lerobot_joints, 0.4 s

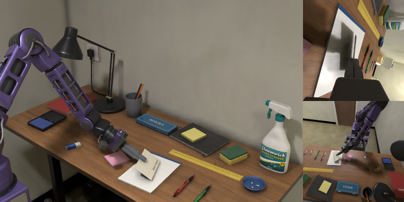R joints -27 50 -35 121 -101 26 81, 502 -203 52, 34 -74 -58, 24 -53 81, 0. Torso joints 44. Camera -397 -1036 912, 67 59 -45, 65 -76 -2
{"j1.pos": -26.9, "j2.pos": 50.3, "j3.pos": -34.7, "j4.pos": 121.3, "j5.pos": -101.0, "j6.pos": 25.7, "j7.pos": 80.9, "grip.pos": 0, "t1.pos": 43.8}

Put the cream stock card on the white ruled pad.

{"j1.pos": -24.8, "j2.pos": 51.8, "j3.pos": -34.3, "j4.pos": 120.2, "j5.pos": -104.1, "j6.pos": 25.2, "j7.pos": 83.3, "grip.pos": 0, "t1.pos": 43.8}
